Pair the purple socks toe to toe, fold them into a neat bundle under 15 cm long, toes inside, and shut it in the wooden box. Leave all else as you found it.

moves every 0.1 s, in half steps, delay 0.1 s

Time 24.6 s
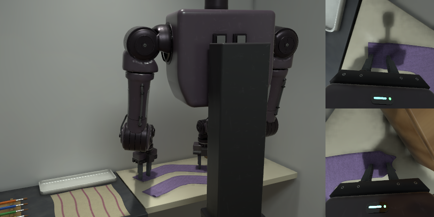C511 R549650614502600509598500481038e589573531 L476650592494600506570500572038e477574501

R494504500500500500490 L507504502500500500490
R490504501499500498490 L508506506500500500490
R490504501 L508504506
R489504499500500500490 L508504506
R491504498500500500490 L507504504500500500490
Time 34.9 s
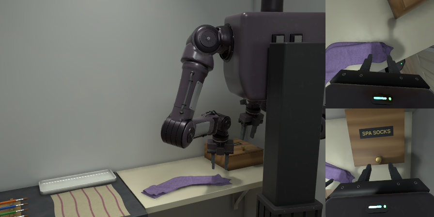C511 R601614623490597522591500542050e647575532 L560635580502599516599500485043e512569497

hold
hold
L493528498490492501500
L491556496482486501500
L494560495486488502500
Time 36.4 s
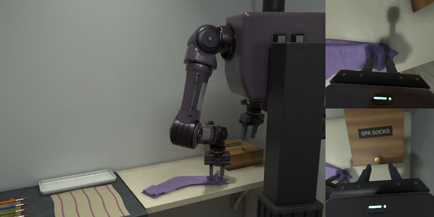C511 R601614623490597522591500542050e648575532 L557649580500600506600500493031e518571500

L489504497500500500490
L491504496498500501490
L495504497498500501490
L499504496500500500490
L499504496500500500494
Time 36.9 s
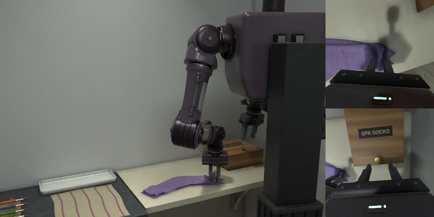C511 R601614623490597522591500542050e648575532 L555649580501600505600500494013e518571499

L499504496500500500493
L499504496500500500493
hold
hold
hold
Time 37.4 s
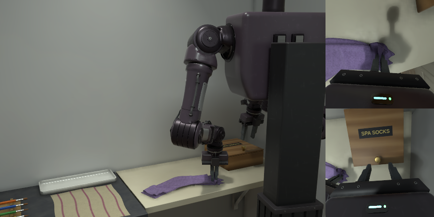C511 R601614623490597522591500542050e648575532 L554649580501600505600500494005e518571499

hold
L490474493506496500500
L476444488515490500500
L460428485517484501500
L448424480515480502500
L441424478513478502500
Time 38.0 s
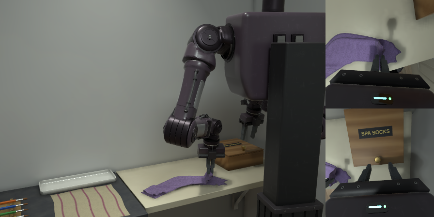C511 R601614623490597522591500542050e648575532 L546635577499599516600500505004e511566488

L439428476513476500500
L434440475514472498500
L430456475515470494500
L428474475514472490500e582472430
L430492475511472488500e606486456
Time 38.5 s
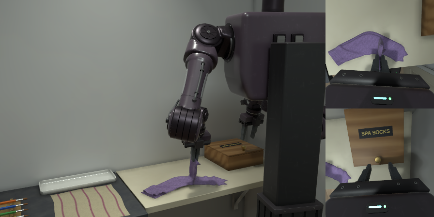C511 R601614623490597522591500542050e647575532 L528621571498596528595493529004e521556468

L432510474508472485500e611502486
L434526475507474481500
L437534477506476479500
L439540476506478477500
L445544476505482476500
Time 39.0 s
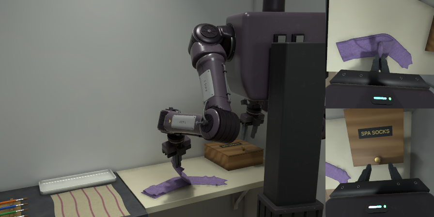C511 R601614624490597522591500542050e647575532 L510628564508593536582474550004e539559470

L450544477503484476500
L453544481503486476500
L458546483503486476500
L460546485501488477500
L463540486502490479518
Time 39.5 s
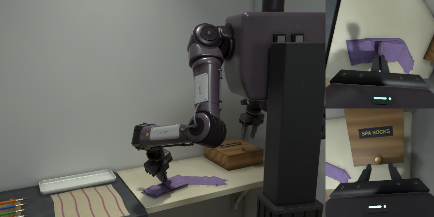C511 R601614623490597522591500542050e648575532 L497641559524588541566454559004e528564477

L476524490502494487500
hold
hold
hold
hold
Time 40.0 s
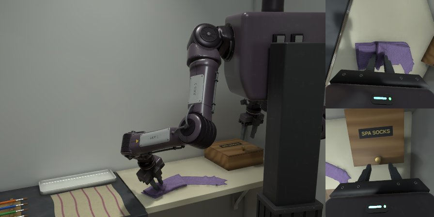C511 R601614623490597522591500542050e648575532 L494645558528586542562450561022e525564479

hold
hold
hold
hold
L504498499
hold
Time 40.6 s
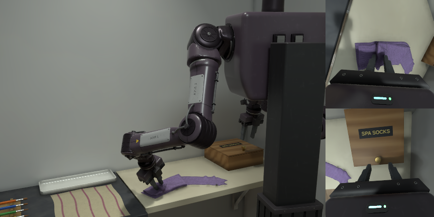C511 R601614623490597522591500542050e648575532 L494645558528586542562450561022e525564479

hold
hold
L493466492493496512509
L487434485489494526519
L498436494486496529500
L516450512481496528526
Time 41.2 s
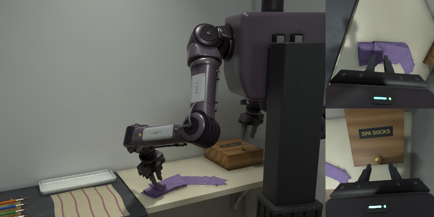C511 R601614623490597522591500542050e648575532 L492636557516591538566462565033e529561474

L532464530481498528500
L541474540479500527509
L550478548478500525500
L557484552478500525503
L563500552478500519500
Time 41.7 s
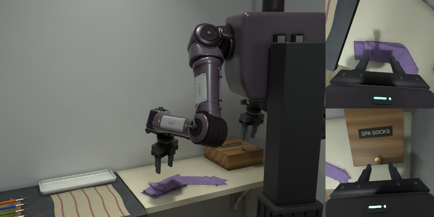C511 R601614623490597522591500542050e647575532 L501628566493598521571490570061e531563476

L563518552479500513500
L550540544477500507500
L533552528478498502500
L519536513488500501500
hold
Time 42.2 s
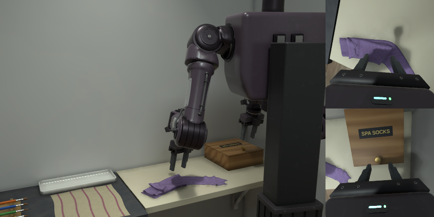C511 R601614624490597522591500542050e648575532 L515637579482598498570514570064e519570494

L501500498500500500500
hold
hold
L502498499
hold
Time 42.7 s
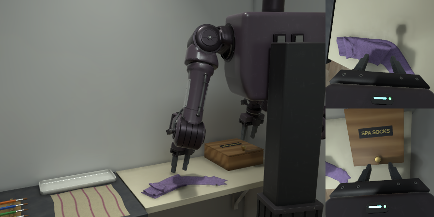C511 R601614623490597522591500542050e648575532 L515637579482598497570515570064e519570494

L514498498501508498497
L537498498503520497500
L554496499505528496500
L558496500505530494497
L559496502503532495494
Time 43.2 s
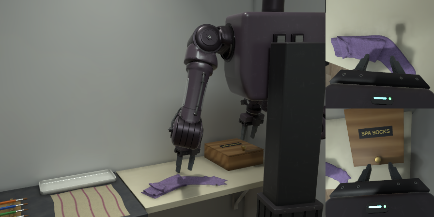C511 R601614623490597522591500542050e648575532 L524637579484599503581511558058e516569493

L559496502503532495500
L558496500505530494496
L558496500505530494500
L558496500505532494497
L558494500505532494500
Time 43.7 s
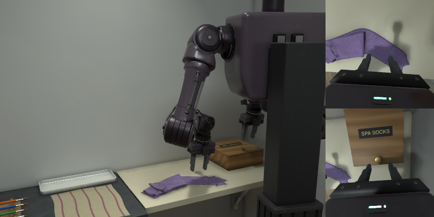C511 R601614623490597522591500542050e648575532 L540636580491599510595506531048e511568496

L560496499503532495497e485502527
L560496499503532495500e486504531
L558496500503530495497e489504528
L558496500505530494500e493504525
L545496497503524497500e495504520
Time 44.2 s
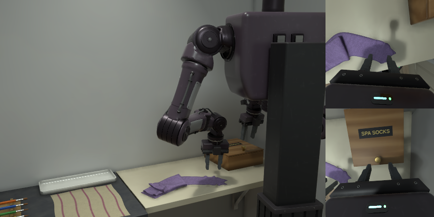C511 R601614623490597522591500542050e648575532 L556635580499599514600501502042e507569504

L522498496
hold
hold
hold
hold
L489530497492508500500
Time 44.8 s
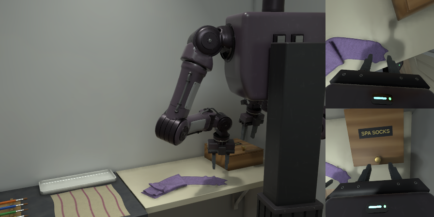C511 R601614623490597522591500542050e648575532 L560635580501599515600500494042e506569505

L478560496482512501500
L482562495485508500500
L491550496494504500500
L495536497
L497520497501500502489
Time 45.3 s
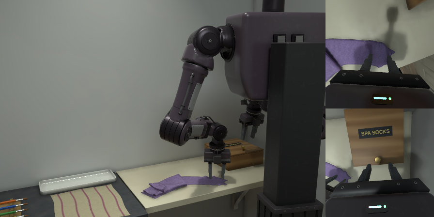C511 R601614623490597522591500542050e648575532 L557648579502600505599499488042e508570509

L495508497
L491504498500500500490
L489504499
L489504499499500498490
L487504500500500500490
